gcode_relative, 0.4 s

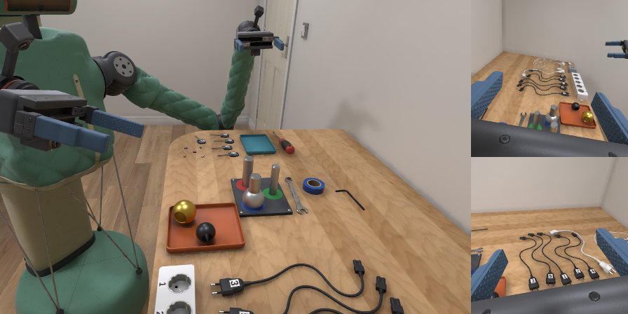R 705 -274 320, 89 40 -22, 45 -85 27, 110. L 615 341 363, 62 -78 -7, -78 -62 -7, 110. Camera 1005 -512 481, -42 78 -46, 87 49 5

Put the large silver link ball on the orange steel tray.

T1 G91 G1 X6.0 Y80.0 Z-47.0 A-3.4 B12.0 C0.1 S98.0
T2 G91 G1 X0.3 Y0.2 Z-0.2
